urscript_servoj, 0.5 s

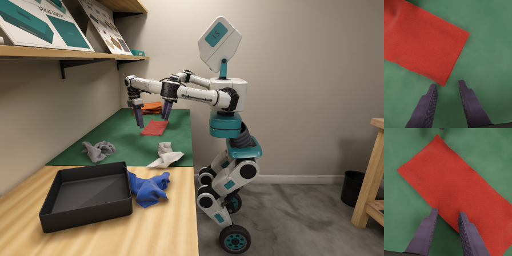R joints 104 26 -92 111 -90 78 49, 438 -18 71, 24 17 -96, 61 -79 1, 38. L joints 102 22 -98 62 -72 95 -106, 552 148 66, -12 -6 -99, -57 82 2, 39. Torso joints 224. Base. Camera 172 1336 443, 6 -95 -31, -100 -7 2
servoj([1.8190, 0.4534, -1.6112, 1.9349, -1.5633, 1.3599, 0.8476]) # right
rq_move(179) # right
servoj([1.7757, 0.3882, -1.7020, 1.0850, -1.2521, 1.6644, -1.8421]) # left
rq_move(177) # left
set_torso([0.224])
set_base([0.000, 0.000, 0.0000])

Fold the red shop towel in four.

servoj([1.8322, 0.2505, -1.6221, 1.8848, -1.6652, 1.4007, 1.2674]) # right
servoj([1.7503, 0.3499, -1.6779, 0.9845, -1.2548, 1.7135, -2.1497]) # left
set_base([0.000, 0.000, 0.0003])
